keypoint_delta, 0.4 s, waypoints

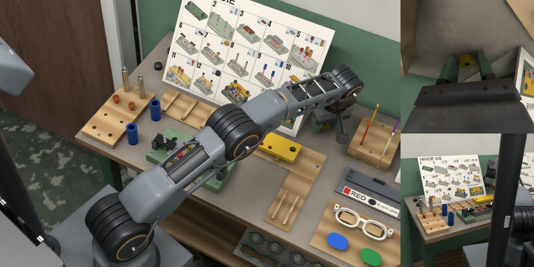R 354 1135 933, -4 99 13, -96 0 -27, 42. Base. Camera 1152, 1 78 62, 100 -1 0

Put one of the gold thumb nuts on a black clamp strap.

R500500500462500489539500511 B500500500
